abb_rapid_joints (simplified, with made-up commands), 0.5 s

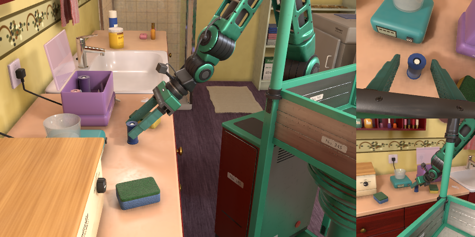R joints -103 24 -16 131 11 -19 -159, 353 562 49, 27 70 -67, 93 -36 0, 66. Camera -490 962 530, 75 -50 -43, -55 -83 2
MoveAbsJ [-103.1,23.6,-15.8,130.5,11.3,-18.6,-159.1], v10, fine, tool0;
g_MoveTo 66.3;

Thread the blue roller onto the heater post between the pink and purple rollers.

MoveAbsJ [-102.9,23.8,-15.7,130.4,11.1,-18.8,-159.1], v10, fine, tool0;
g_MoveTo 29.3;
